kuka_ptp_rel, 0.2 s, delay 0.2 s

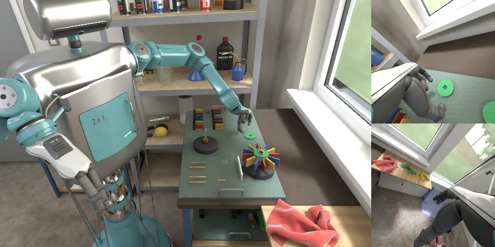R joints 62 61 -29 139 68 -107 58, 390 -267 1178, 0 0 -100, 100 0 0, 96, tips 15 -12 123, 21 106 124, 4 106 125. L joints 50 78 -80 95 36 -68 128, 390 577 874, 14 -1 -99, -6 -100 1, 42, tips 15 -8 119, 15 -86 119, 6 -43 74. Torso joints 381. Base. Camera 770 -412 1541, -52 68 -52, 81 58 -6

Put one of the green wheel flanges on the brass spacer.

L: PTP_REL {A1 -0.49, A2 -1.02, A3 -0.07, A4 -2.25, A5 -0.29, A6 1.73, A7 -0.49}
L: GRIP(42.9)
